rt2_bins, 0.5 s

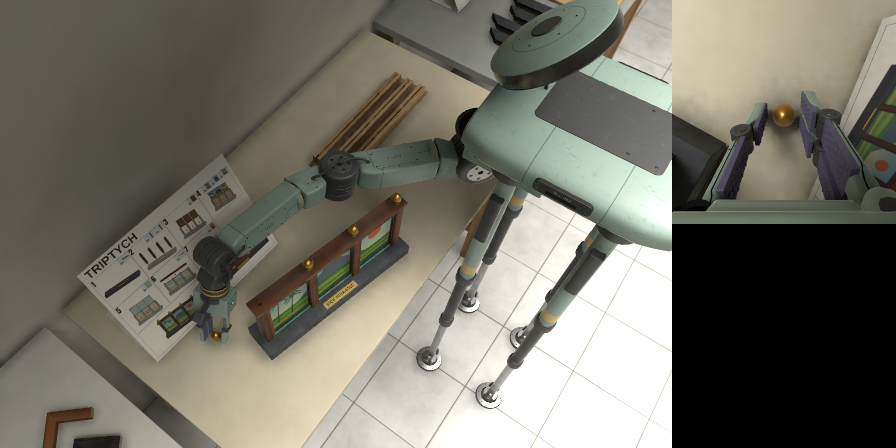R 491 717 31, -10 34 -94, 96 29 0, 35. Base. Camera -50 962 1360, 31 -42 -85, -80 -59 0

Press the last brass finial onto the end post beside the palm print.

0 128 128 126 128 128 128 230 128 128 128
